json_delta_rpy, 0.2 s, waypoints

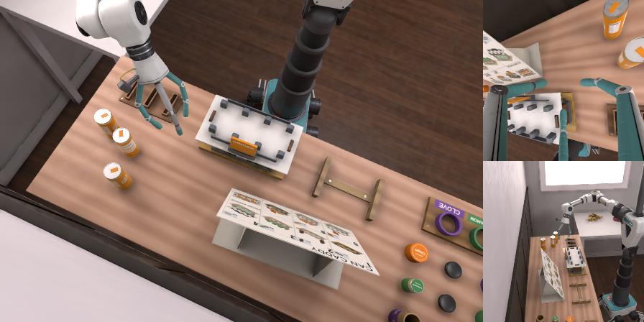R 503 -376 184, 36 34 -87, -68 -53 -50, 75, tips 0 -44 199, 38 22 199, -38 22 200. Base. Camera 871 -183 991, -35 1 -94, -18 98 7

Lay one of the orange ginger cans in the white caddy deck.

{"arm": {"position": {"x": 0.1, "y": -10.9, "z": -1.5}, "rotation": {"roll": 3.0, "pitch": 3.1, "yaw": -10.9}, "thumb": {"thumb_x": 0.0, "thumb_y": -0.2, "thumb_z": 0.0}, "index": {"index_x": 0.3, "index_y": -0.4, "index_z": -0.1}, "middle": {"middle_x": -0.5, "middle_y": 0.2, "middle_z": 0.8}}, "base": {"forward": 0.1, "left": 0.4, "turn_left": 0.0}}
